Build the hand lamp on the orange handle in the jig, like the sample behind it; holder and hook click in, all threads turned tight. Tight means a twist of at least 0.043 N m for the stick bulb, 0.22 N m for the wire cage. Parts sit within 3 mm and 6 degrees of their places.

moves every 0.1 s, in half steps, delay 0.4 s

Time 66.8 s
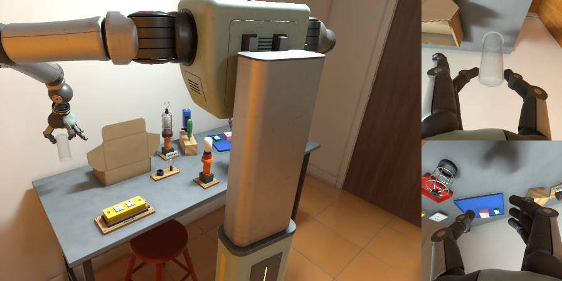C526 R543641578489590541403500476060t500461645i523538646m500538647r477538647e615534553 L357629508473591532423499436039t500529645i523417644m500472646r477417644e379532419

L586416477497522498500
L599426487497522498500
L608446499497522496500
Re497502501 L614462509499524497500e492478539
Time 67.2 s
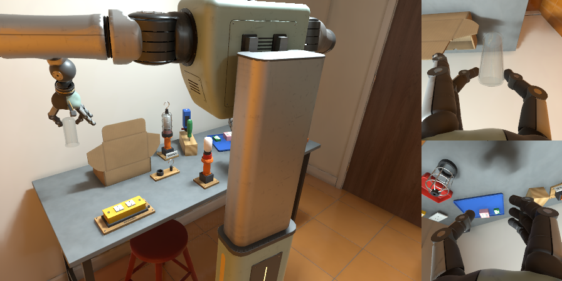C526 R543641578489590541403500476060t500461645i523538646m500538647r477538647e615534553 L371608500479591534414499448039t500529645i523417644m500472646r477417644e380525405

L619478521499524497500
L617494529499520497500
L617510533499520497500
L615516537501520498500
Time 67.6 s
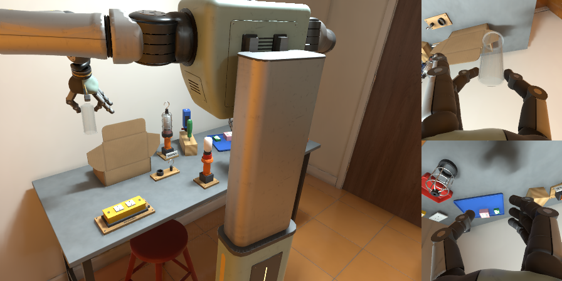C526 R543641578489590541403500476060t500461645i523538646m500538647r477538647e615534553 L393594498486592536407500464039t500529645i523417644m500472646r477417644e381522402

L614518539501518498500e504494619
L614520539501518498500e515492628
L612520538503518499500e528496630
L614520539503518499500e540486630
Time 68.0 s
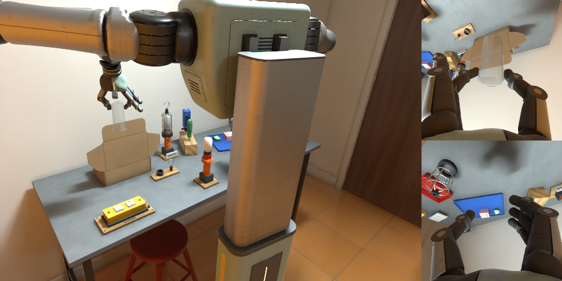C526 R543641578490591541403500476060t500461645i523538646m500538647r477538647e615534553 L418594505493592538402501479039t500529645i523417644m500472646r477417644e379519419

L615520540503520499500e555484632
L612520538503520499500e561498619
L615520537504518497500e570510613
L609520538505518498500
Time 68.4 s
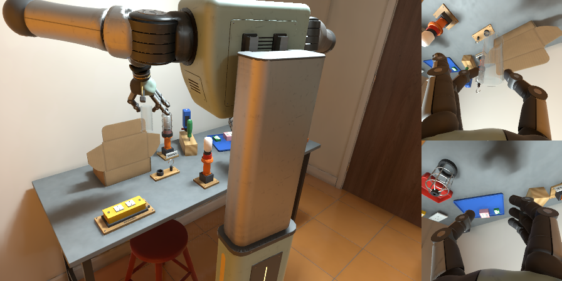C526 R543641578489590541403500476060t500461645i523538646m500538647r477538647e615534553 L443599514498592539400501493039t500529645i523417644m500472646r477417644e382517447

L614522539504520500500
L612520538504518500500
L607518535505516498500
L597516531505516498500e573520554
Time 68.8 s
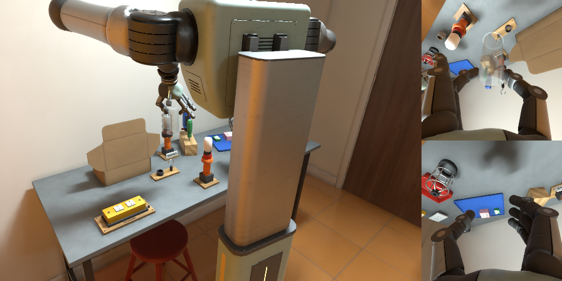C526 R543641578489591541403500476060t500461645i523538646m500538647r477538647e615534553 L468604523504591541400502506039t500529645i523417644m500472646r477417644e396516474

L574514523503514499500e556514538
L548508513503508499500e536510525
L522502506503504499500
hold
